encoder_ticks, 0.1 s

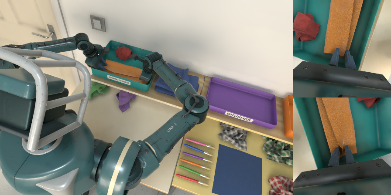R joints 95 31 -98 82 90 -61 -41, 595 -100 359, 31 26 -91, 95 0 33, 19. L joints 88 37 -88 87 84 -68 -41, 579 123 361, 30 -27 -91, -95 -1 -31, 19. Torso joints 499. Base. Camera -127 -306 1167, 59 14 -80, 33 -94 7
3124,2404,933,2985,3069,1351,1585,19,3048,2466,1052,3042,3008,1279,1587,19,499,0,0,2048

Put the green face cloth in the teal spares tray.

3136,2395,925,2966,3119,1326,1567,19,3052,2454,1059,3017,3047,1244,1571,19,500,0,0,2048
